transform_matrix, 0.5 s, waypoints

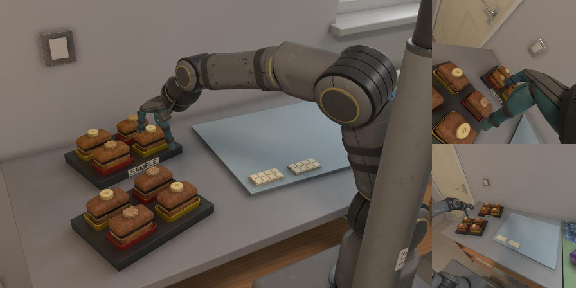R 491 242 205, 11 -1 -99, 93 36 9, 81, tips 12 -11 103, 17 85 105, 3 90 106. Base. Camera -325 532 693, 76 -41 -51, -47 -88 1
matrix: -0.360 0.927 0.106 0.491 0.932 0.363 -0.011 0.242 -0.049 0.095 -0.994 0.205; gripper: 0.081; thumb: 0.012 -0.011 0.103; index: 0.017 0.085 0.105; middle: 0.003 0.090 0.106
base: 0.000 0.000 0.000

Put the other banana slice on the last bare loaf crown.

done
